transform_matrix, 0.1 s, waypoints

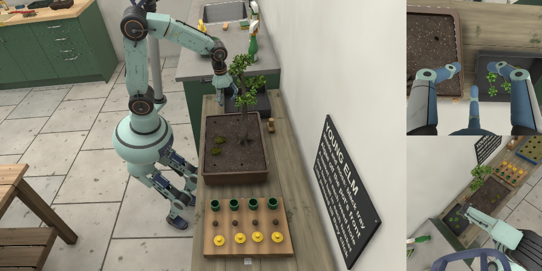R 319 181 152, 4 3 -100, 7 100 3, 57, tips 0 -37 147, 31 18 147, -32 18 147. Base. Camera 772 -783 911, -39 62 -68, 89 43 -12
matrix: -0.997 0.065 0.044 0.319 0.067 0.997 0.027 0.181 -0.042 0.030 -0.999 0.152; gripper: 0.057; thumb: 0.000 -0.037 0.147; index: 0.031 0.018 0.147; middle: -0.032 0.018 0.147
base: 0.000 0.000 0.000

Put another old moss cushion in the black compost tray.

matrix: -0.956 0.287 0.062 0.330 0.289 0.957 0.021 0.092 -0.053 0.038 -0.998 0.153; gripper: 0.056; index: 0.032 0.018 0.147; middle: -0.031 0.018 0.147
